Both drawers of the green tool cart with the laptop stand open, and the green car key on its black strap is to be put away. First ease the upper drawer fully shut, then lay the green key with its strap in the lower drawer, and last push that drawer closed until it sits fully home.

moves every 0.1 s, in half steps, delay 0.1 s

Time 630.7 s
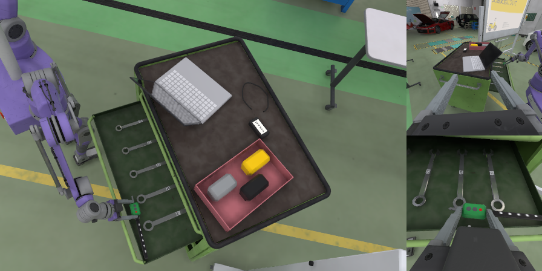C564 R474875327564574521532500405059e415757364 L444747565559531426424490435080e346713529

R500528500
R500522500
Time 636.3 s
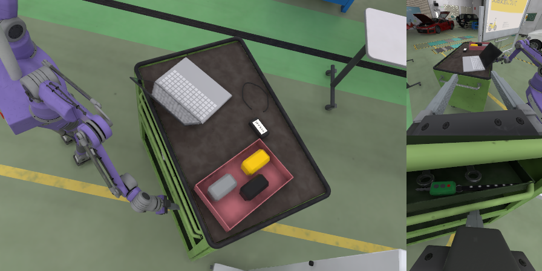C564 R527888334571570508511500401000e439775377 L444747565559531426424490435080e346713529

R509496508
R509496508
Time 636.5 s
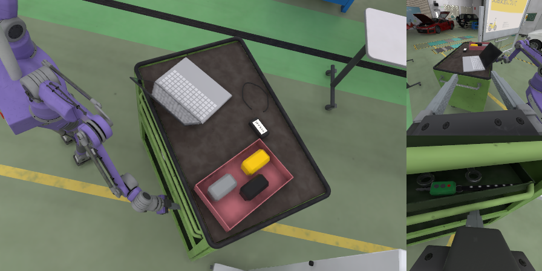C564 R528888335571570508511500401000e440776377 L444747565559531426424490435080e346713529

R509496508
R508496508
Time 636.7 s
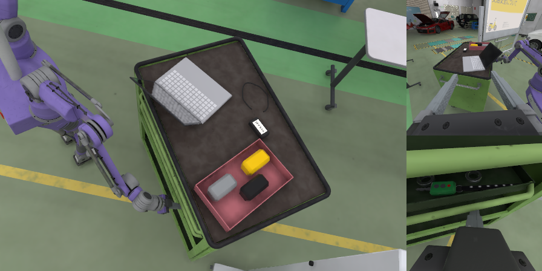C564 R528888335571570508511500401000e440776377 L444747565559531426424490435080e346713529

hold
hold
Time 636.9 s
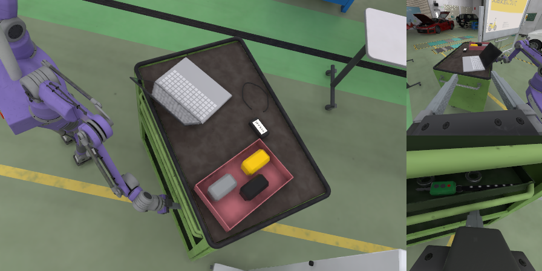C564 R528888335571570508511500401000e440776378 L444747565559531426424490435080e346713529

R498496504
R487496499503498499510
